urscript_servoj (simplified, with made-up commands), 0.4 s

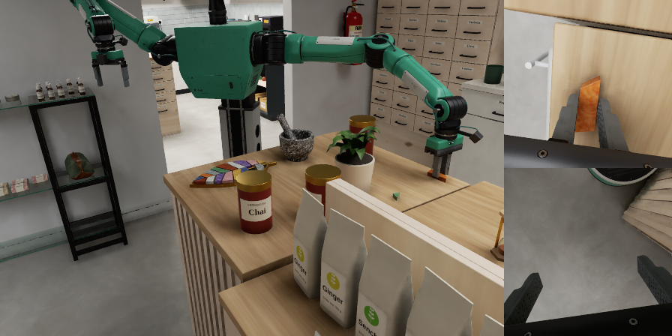R joints -13 126 24 132 122 -73 49, 393 -310 289, 0 0 -100, 0 100 0, 110. L joints 101 86 -128 54 -73 69 9, 384 867 23, -1 0 -100, 70 -72 0, 22. Torso joints 705. Base. Camera 1642 685 581, -86 -31 -41, -32 95 -5
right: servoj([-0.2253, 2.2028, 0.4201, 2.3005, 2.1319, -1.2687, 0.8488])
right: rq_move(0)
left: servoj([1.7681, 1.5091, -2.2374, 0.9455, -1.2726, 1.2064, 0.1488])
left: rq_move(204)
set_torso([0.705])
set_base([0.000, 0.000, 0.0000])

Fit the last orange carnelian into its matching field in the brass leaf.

right: servoj([-0.2226, 2.2006, 0.4186, 2.3018, 2.1312, -1.2697, 0.8487])
left: servoj([1.9053, 1.6703, -2.0761, 1.1957, -1.5384, 1.4012, 0.2941])
left: rq_move(255)
set_base([0.000, 0.000, 0.0002])
